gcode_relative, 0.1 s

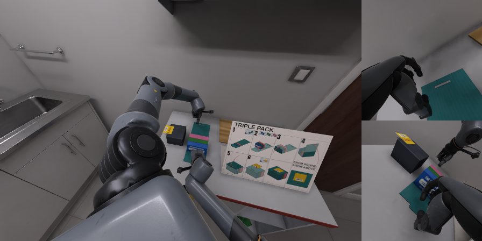R 343 311 38, 6 8 -100, 61 79 10, 12, tips 18 27 107, 26 66 109, 6 44 75, -13 40 67. L 577 570 44, -4 -5 -100, -61 -79 7, 28, tips 17 -16 108, 27 -77 109, 6 -44 75, -13 -40 67. Base. Head 57 43. Camera 96 70 672, 40 61 -68, 84 -55 0

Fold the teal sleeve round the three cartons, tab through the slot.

T1 G91 G1 X0.5 Y0.5 Z-4.8 A0.0 B0.0 C0.0 S12.0
T2 G91 G1 X-0.2 Y-0.2 Z-4.6
